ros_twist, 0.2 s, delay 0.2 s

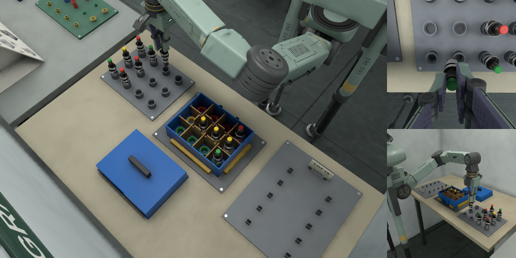R 471 -405 161, 0 0 -100, -13 -99 0, 11. Base. Camera 973 80 890, -38 -29 -88, -57 82 -2

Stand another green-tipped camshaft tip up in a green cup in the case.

twist: {linear: {x: 0.117, y: 0.189, z: 0.078}, angular: {x: 0.00, y: 0.00, z: 0.00}}
gripper: {position: 0.000}
cmd_vel: {linear: {x: 0.000, y: 0.000}, angular: {z: 0.00}}
